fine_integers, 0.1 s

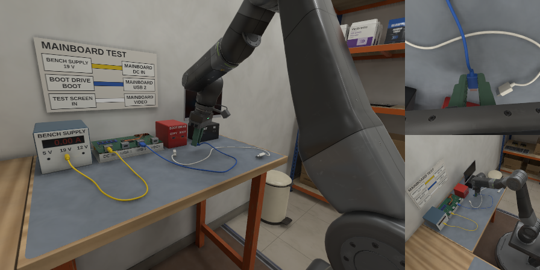R 629 -110 45, 19 11 -98, -47 88 0, 16. Base. Camera 68 310 263, 75 -61 -26, -62 -78 3
62856,-10981,4537,-7082,28425,845,1581,0,0,0

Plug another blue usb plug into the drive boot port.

62845,-10896,6467,-4808,28788,649,855,-20,-3,-1
